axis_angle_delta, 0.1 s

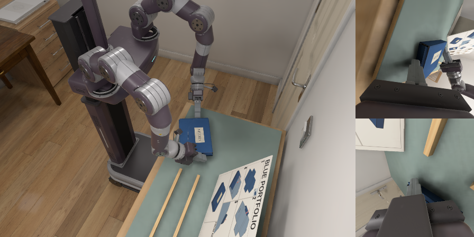R 499 -212 41, 68 39 -62, -54 -30 -79, 0. L 397 10 30, 28 -73 -62, 22 -58 79, 0. Base. Camera 624 -752 1012, -25 57 -79, 93 38 -2

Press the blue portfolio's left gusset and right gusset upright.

right position: -0.4 0.9 -0.1; rotation: -0.24 -0.61 -0.76 0.7
left position: 0.3 -0.9 -0.1; rotation: 0.94 -0.16 -0.31 0.1; gripper: 0.0
base: 0.0 0.0 0.0
